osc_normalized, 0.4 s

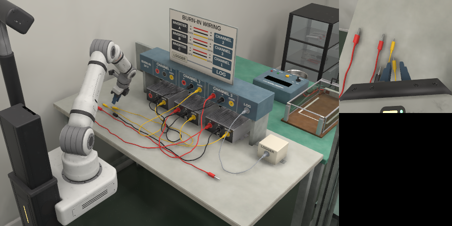R 567 392 53, -13 41 -91, 96 29 -1, 22. Camera -623 -1156 1173, 61 59 -53, 69 -73 -1

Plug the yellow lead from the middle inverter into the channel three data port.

[-0.034, -0.017, -0.171, 0.000, 0.000, 0.000, 0.60]
